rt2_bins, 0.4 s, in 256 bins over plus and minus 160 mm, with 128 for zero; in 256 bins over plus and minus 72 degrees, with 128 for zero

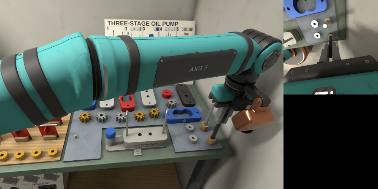R 798 -242 117, 0 1 -100, 82 -57 0, 10. Camera 337 -333 512, 57 53 -63, 71 -70 5

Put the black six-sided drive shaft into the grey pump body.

0 126 135 169 128 128 128 254
